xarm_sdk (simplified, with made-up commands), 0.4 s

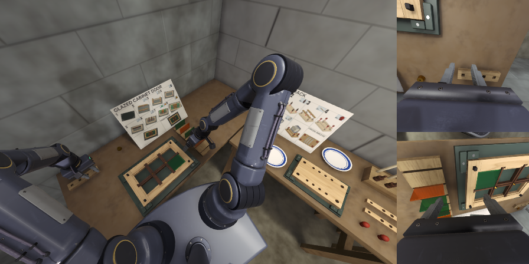R 400 -177 104, 23 33 -92, -36 90 23, 98. L 502 357 73, 0 0 -100, -30 95 0, 39. Base. Camera 38 -34 768, 52 -27 -81, -46 -89 0
right.set_servo_cartesian([399.9, -177.5, 104.4, 165.6, 19.1, -163.0])
right.set_gripper_position(760)
left.set_servo_cartesian([502.5, 357.4, 73.4, 180.0, 0.1, -162.6])
left.set_gripper_position(304)
base.move(0.0, 0.0, 0.0)

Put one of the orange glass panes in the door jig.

right.set_servo_cartesian([402.5, -255.0, 84.7, 179.1, 44.0, -163.1])
left.set_servo_cartesian([502.3, 357.5, 73.5, 180.0, 0.1, -162.6])
left.set_gripper_position(308)
